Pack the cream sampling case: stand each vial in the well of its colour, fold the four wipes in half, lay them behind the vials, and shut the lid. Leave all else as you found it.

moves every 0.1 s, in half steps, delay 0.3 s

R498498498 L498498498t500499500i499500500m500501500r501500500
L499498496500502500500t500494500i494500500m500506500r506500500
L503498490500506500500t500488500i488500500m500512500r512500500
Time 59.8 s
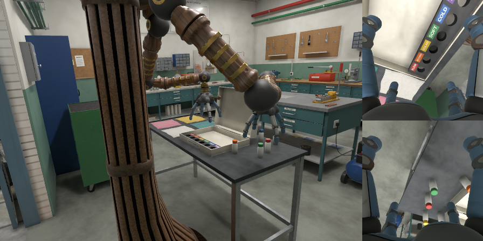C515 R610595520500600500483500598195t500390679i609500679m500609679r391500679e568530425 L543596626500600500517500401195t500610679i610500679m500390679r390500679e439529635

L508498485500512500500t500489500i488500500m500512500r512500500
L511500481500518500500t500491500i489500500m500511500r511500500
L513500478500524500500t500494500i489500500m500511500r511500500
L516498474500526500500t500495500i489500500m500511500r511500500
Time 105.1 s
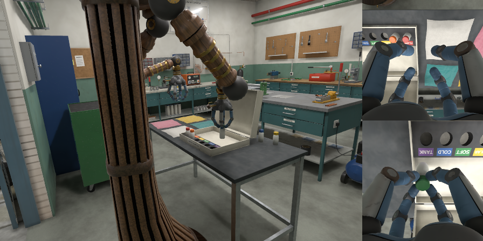C515 R564603590500600500527500596025t500478678i522500679m500522679r478500679e560530485 L494566666500600500404500528056t500537679i538500679m500462679r462500679e405519617

R420500547e469488558
R422504545
R440522534
R460540522
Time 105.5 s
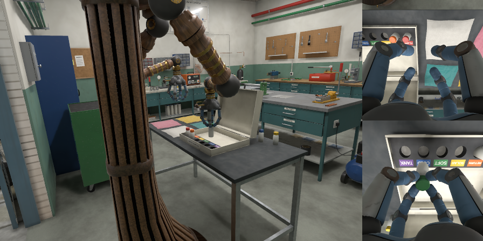C515 R545603603500600500527500596025t500478678i522500679m500522679r478500679e553527500 L494566666500600500404500528056t500537679i538500679m500462679r462500679e405519617

R480542509
R494532499
R501516496
hold
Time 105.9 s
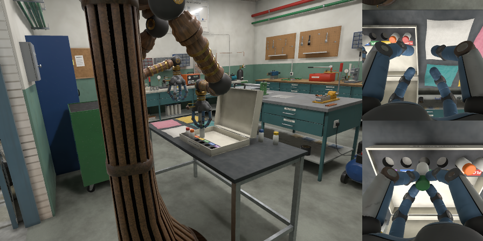C515 R533610610500600500527500596025t500478678i522500679m500522679r478500679e547526507 L494566666500600500404500528056t500537679i538500679m500462679r462500679e405519618

hold
hold
hold
R500502498
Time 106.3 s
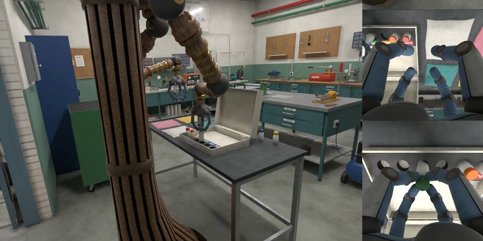C515 R533613610500600500527500596025t500478678i522500679m500522679r478500679e546527507 L494566666500600500404500528056t500537679i538500679m500462679r462500679e405519618

R500506498
R500508498
R500508498
R500508498
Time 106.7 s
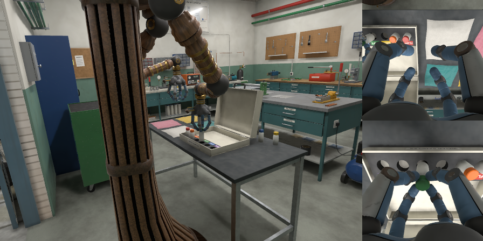C515 R533614610500600500527500596025t500478678i522500679m500522679r478500679e546527507 L494566666500600500404500528056t500537679i538500679m500462679r462500679e405519617

R498508498
R498508498
R498508498
R498508498
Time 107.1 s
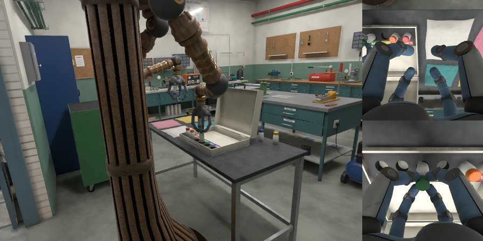C515 R534616610500600500527500596025t500478678i522500679m500522679r478500679e545527507 L494566666500600500404500528056t500537679i538500679m500462679r462500679e405519617

R498508498500500498500
R498508498
R498508498
R499508496
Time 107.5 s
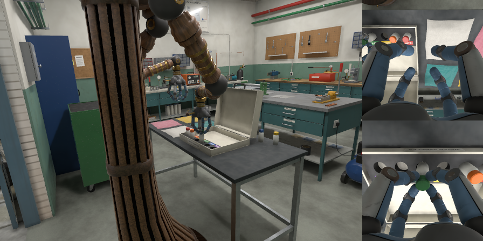C515 R534618610500600500527500596025t500478678i522500679m500522679r478500679e544527508 L494566666500600500404500528056t500537679i538500679m500462679r462500679e405519617

R499508496
R498508498
R498508498
R500508498
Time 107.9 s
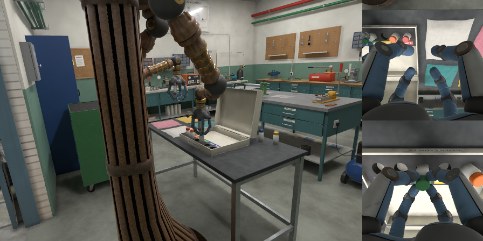C515 R533621610500600500527500596025t500478678i522500679m500522679r478500679e543527508 L494566666500600500404500528056t500537679i538500679m500462679r462500679e405519618

R500508498
R498506498
R498506498
R498504498
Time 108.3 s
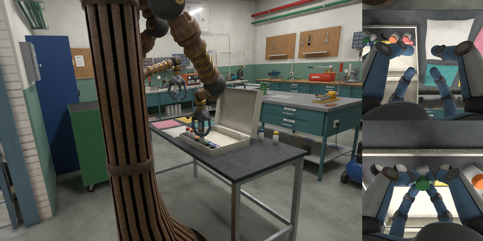C515 R534623610500600500527500596025t500478678i522500679m500522679r478500679e542528509 L494566666500600500404500528056t500537679i538500679m500462679r462500679e405519618

hold
hold
R498498498
hold
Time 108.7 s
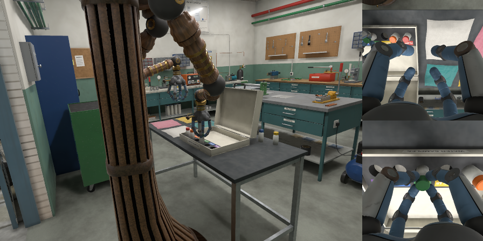C515 R534624610500600500527500596025t500478678i522500679m500522678r478500679e542528509 L494566666500600500404500528056t500537679i538500679m500462679r462500679e405519617

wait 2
Rt500507497i489500495m500490495r511499495
Rt500501499i498500499m500498499r502500499
Rt500499500i501500500m500501500r499500500
Rt500498500i501500500m500501500r499500500
Rt500498500i502500500m500502500r498500500
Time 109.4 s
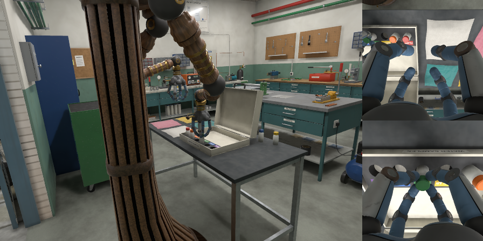C515 R533624610500600500527500596026t500477678i523500679m500523679r477500679e542528509 L494566666500600500404500528056t500537679i538500679m500462679r462500679e405519618

Rt500498500i502500500m500502500r498500500
Rt500493500i509500500m500509500r491500500
Rt500488500i513500500m500513500r487500500
hold
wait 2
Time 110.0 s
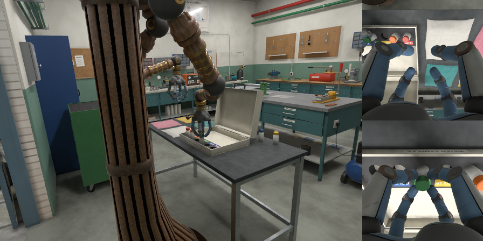C515 R534624610500600500527500596037t500471678i528500679m500528679r472500679e542528509 L494566666500600500404500528056t500537679i538500679m500462679r462500679e405519618

hold
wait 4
R498492498
R499480496
R499462496
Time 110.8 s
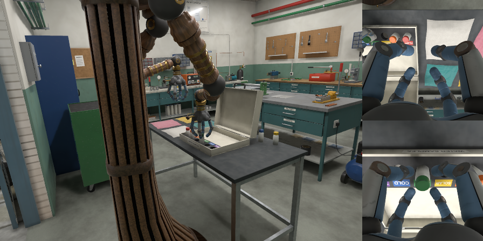C515 R534624610500600500527500596055t500463678i538500679m500538679r462500679e542528509 L494566666500600500404500528056t500537679i538500679m500462679r462500679e405519618

R499438496
R501418492
R506410477
R513416453498496502500e538500463
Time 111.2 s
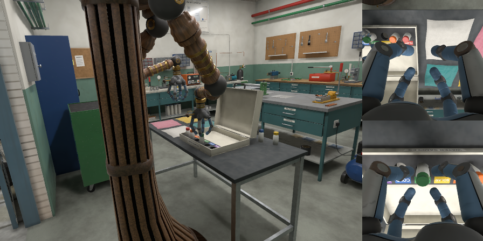C515 R533618610501600500527499596055t500463678i538500679m500538679r462500679e543528508 L494566666500600500404500528056t500537679i538500679m500462679r462500679e405519618

R525440427498492502500e539512441
R532462408498490500500e532524422
R533476400498490500500e523530414
R536480398498490502500e519528414
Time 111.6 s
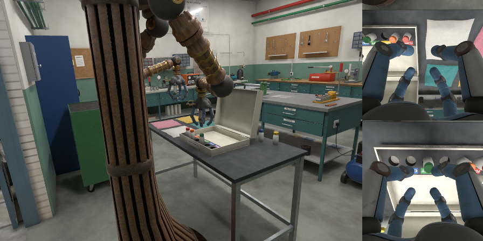C515 R536600604500600501525499597055t500463678i538500679m500538679r462500679e550528501 L494566666500600500404500528056t500537679i538500679m500462679r462500679e405519617

R536480398498490502500e513524415
R536480398496490499500e509520416
R536482398496490499500e506518418
R536482398496488499500e507514416
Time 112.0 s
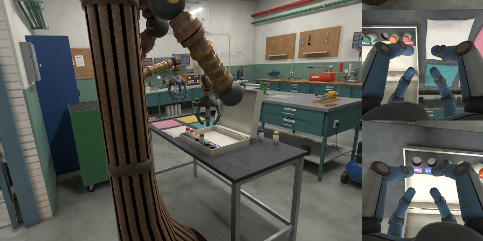C515 R544594582500600502518498598055t500463678i538500679m500538679r462500679e556535481 L494566666500600500404500528056t500537679i538500679m500462679r462500679e405519617

R536480398496488499500e505510416
R536480398498490502500e515496415
R534482398498490502500e548468410
R532482398496490499500e579438405
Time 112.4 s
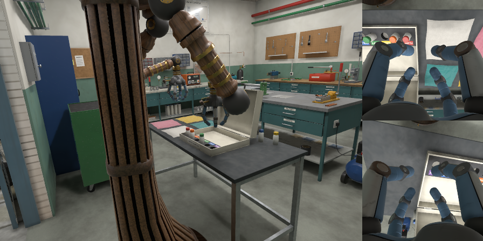C515 R552590561501600502510498600055t500463678i538500679m500538679r462500679e556540460 L494566666500600500404500528056t500537679i538500679m500462679r462500679e405519617

R528484393496490501500e575428402
R526486393495490503500e543444399
R522486392498490502500e513462399
R518486392498488502500
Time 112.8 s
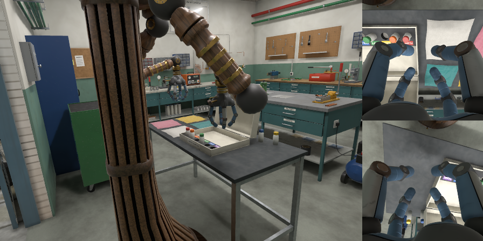C515 R559586539502600502502498600055t500463678i538500679m500538679r462500679e565534438 L494566666500600500404500528056t500537679i538500679m500462679r462500679e405519618

R516488391498488502500
R514490391498488502500
R512492391498486502500
R510492390498486502500
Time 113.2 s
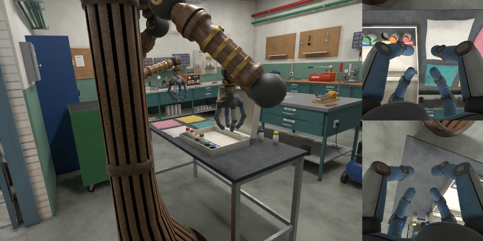C515 R564583515501600501494499600055t500463678i538500679m500538679r462500679e569524414 L494566666500600500404500528056t500537679i538500679m500462679r462500679e405519617

R506492392498486502500
R502494391498486500500
R500494391498486500500
R498496391500488502500
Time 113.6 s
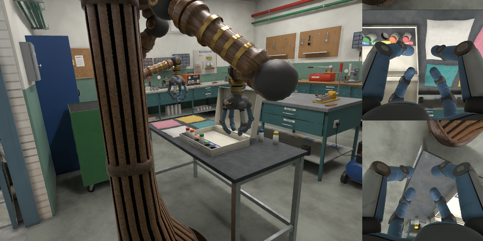C515 R567581492501600501484499599055t500463678i538500679m500538679r462500679e565514390 L494566666500600500404500528056t500537679i538500679m500462679r462500679e405519618

R496498390500488502500
R494498392498486502500
R494498392498486500500
R494498394500486500500
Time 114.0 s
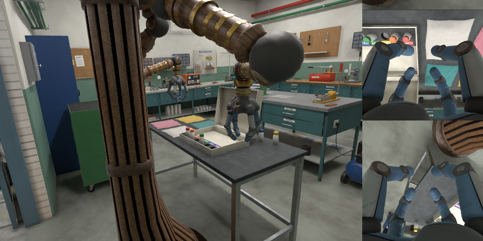C515 R567580465500600501472499596055t500463678i538500679m500538679r462500679e551496363 L494566666500600500404500528056t500537679i538500679m500462679r462500679e405519618

R494498394500488500500
R492498392500488500500e421422446
R492496392500486502500e422420452
R493496396498488500500e433422464
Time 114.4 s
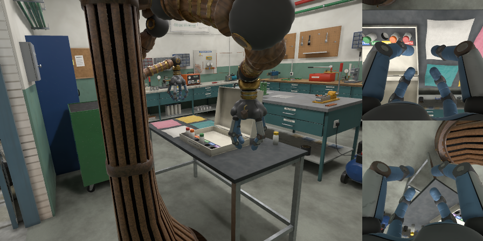C515 R565580445501600501463500593055t500463678i538500679m500538679r462500679e539483350 L494566666500600500404500528056t500537679i538500679m500462679r462500679e405519618

R494498406498490500500e441430473
R493498422500490500500
R496498443500492500500
R497500465
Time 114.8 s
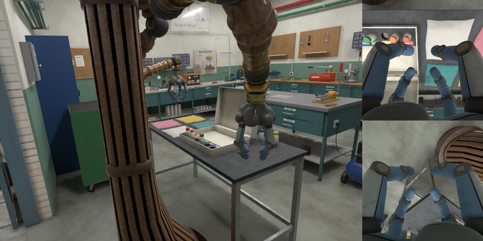C515 R564579421501600500454500589055t500463678i538500679m500538679r462500679e522465339 L494565666500600500404500528056t500537679i538500679m500462679r462500679e405519618

R498500484
hold
hold
hold
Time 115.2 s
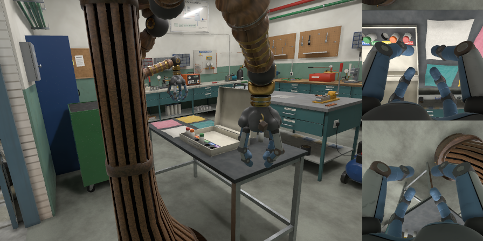C515 R563579410500600500450500587055t500463678i538500679m500538679r462500679e514455336 L494565666500600500404500528056t500537679i538500679m500462679r462500679e405519618

hold
R500500502500498500500
R499500504
hold
hold
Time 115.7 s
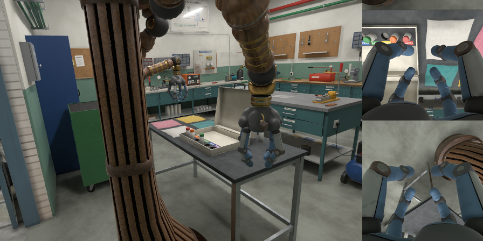C515 R563579410500600500450500587055t500463678i538500679m500538679r462500679e514455336 L494565666500600500404500528056t500537679i538500679m500462679r462500679e405519618

hold
B500496505
B500488515
B500479527
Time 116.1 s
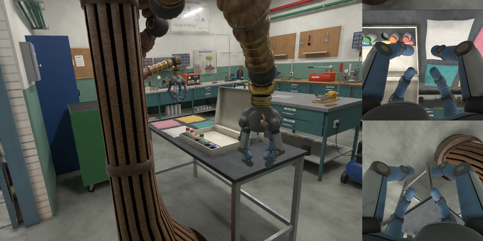C515 R564579411500600500450500586055t500463678i538500679m500538679r462500679e515455336 L494565666500600500404500528056t500537679i538500679m500462679r462500679e405519618

L499496492500500500500 B501470538
B502461548
B502454557
B502448565
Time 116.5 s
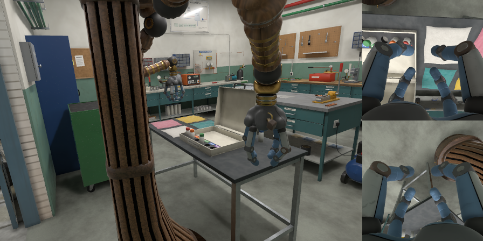C515 R570579411500600500445500583055t500463678i538500679m500538679r462500679e523455334 L485566662500600500402500522056t500537679i538500679m500462679r462500679e401519610

L500498500 B503444571
B504442574
B504441575
B504442575
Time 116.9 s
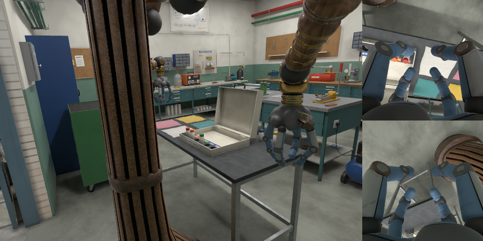C515 R590579411500600500430500572055t500463678i538500679m500538679r462500679e555455327 L461565641500600500400500504056t500537679i538500679m500462679r462500679e388519579

B504444573
B503447568
B502452561
B502458553
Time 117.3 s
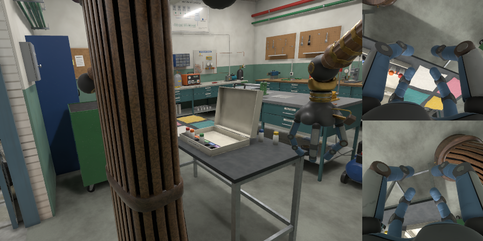C515 R618579418500600500414500551055t500463678i538500679m500538679r462500679e611455330 L434565608500600500402500478056t500537679i538500679m500462679r462500679e379519524

B502466544
B501475533
B500484521
B500493509
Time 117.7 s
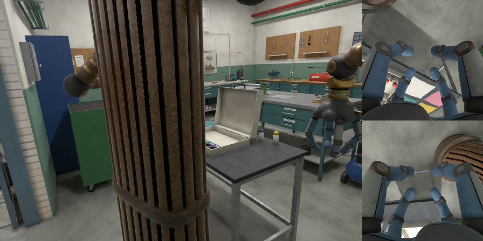C515 R635580427500600500407500537055t500463678i538500679m500538679r462500679e643455339 L422565583500600500408500462056t500537679i538500679m500462679r462500679e382519491

hold
hold
hold
hold
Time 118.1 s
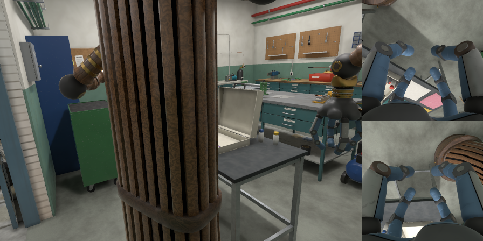C515 R639580430500600500406500533055t500463678i538500679m500538679r462500679e650455342 L420565578500600500409500458056t500537679i538500679m500462679r462500679e383519484

hold
B500499501
B500496505
B500491512
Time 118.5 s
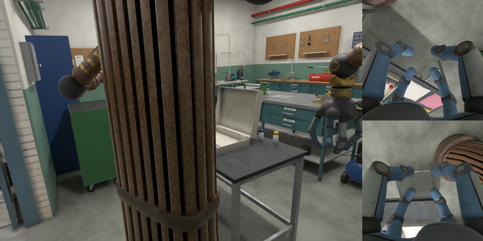C515 R638579430500600500406500533055t500463678i538500679m500538679r462500679e649455342 L419566578500600500409500458056t500537679i538500679m500462679r462500679e383519484

B500485519
B500480525
B500476530
B501471536
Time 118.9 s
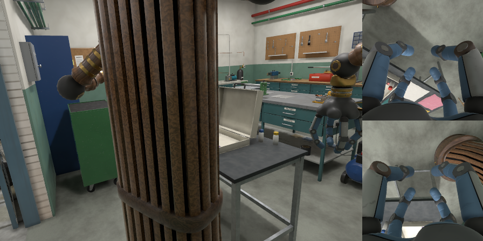C515 R640579432500600500405500530055t500463678i538500679m500538679r462500679e652455343 L417566575500600500410500456056t500537679i538500679m500462679r462500679e384519481

B501466543
B501462549
B502458553
B502454558
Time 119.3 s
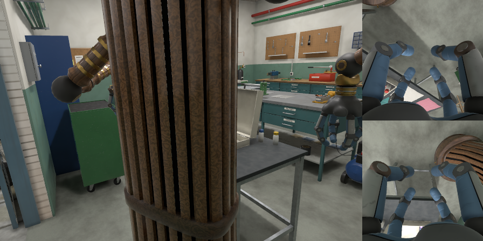C515 R649579438500600500402500521055t500463678i538500679m500538679r462500679e668455351 L413566558500600500415500447056t500537679i538500679m500462679r462500679e388519463

B502451563
B503448567
B503444570
B503441574
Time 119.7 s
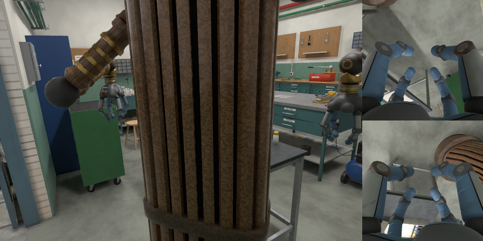C515 R662579452500600500400500504055t500463678i538500679m500538679r462500679e695455368 L409566530500600500425500434056t500537679i538500679m500462679r462500679e400519434

B504440577
B504438579
B504436581
B504435582
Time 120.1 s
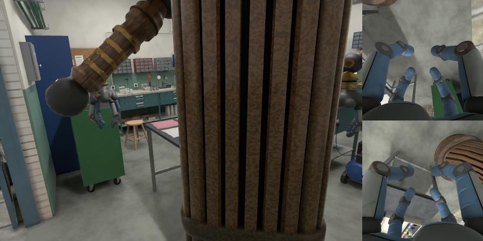C515 R676579476500600500402500479055t500463678i538500679m500538679r462500679e732455407 L412565488500600500444500417056t500537679i538500679m500462679r462500679e431519389

B505435583
B504435584
B504435584
B504435582
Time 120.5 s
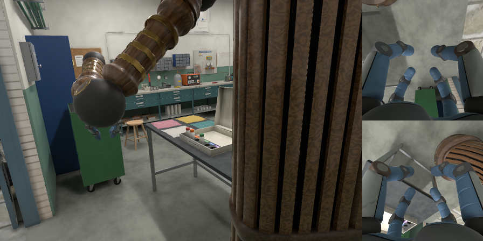C515 R684579499500600500409500458055t500463678i538500679m500538679r462500679e751455438 L424565453500600500464500407056t500537679i538500679m500462679r462500679e458519364

B505436581
B504438580
B504440577
B503441574
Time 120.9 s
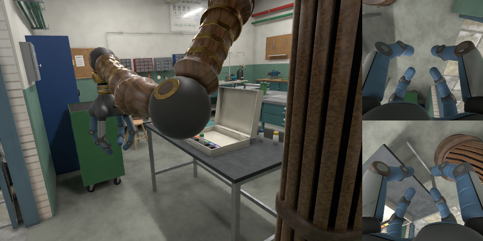C515 R686579527500600500423500436055t500463678i538500679m500538679r462500679e766455485 L446565416500600500489500401056t500537679i538500679m500462679r462500679e502519339

B503443572
B503447568
B503450564
B502453559
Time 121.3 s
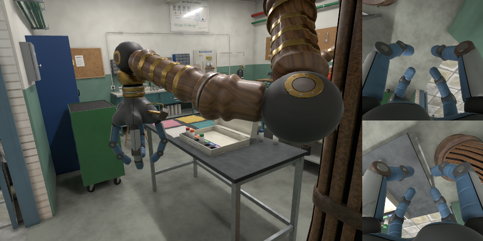C515 R682579553500600500440500420055t500463678i538500679m500538679r462500679e769455532 L474565389500600500512500401056t500537679i538500679m500462679r462500679e548519327

B501457555
B501462550
B501466544
B501470538
